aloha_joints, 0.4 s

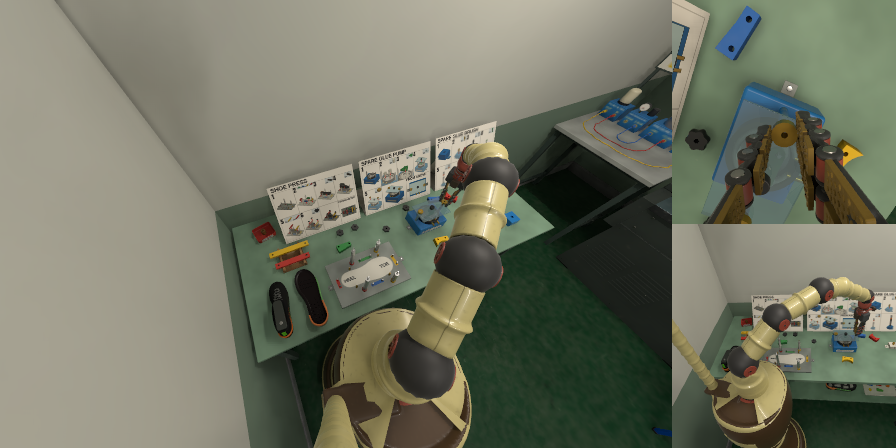R joints 38 53 19 51 -1 57 -165, 649 -482 158, 0 -1 -100, -79 -62 1, 24. Torso joints 385. Base. Camera 50 172 1014, 54 -10 -84, -18 -98 0
[0.659, 0.930, 0.328, 0.883, -0.012, 0.990, -2.887, 0.18, 0.385, 0.000, 0.000, 0.000]

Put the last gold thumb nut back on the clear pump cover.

[0.661, 0.940, 0.330, 0.879, -0.013, 0.982, -2.888, 0.15, 0.385, 0.000, 0.000, 0.000]
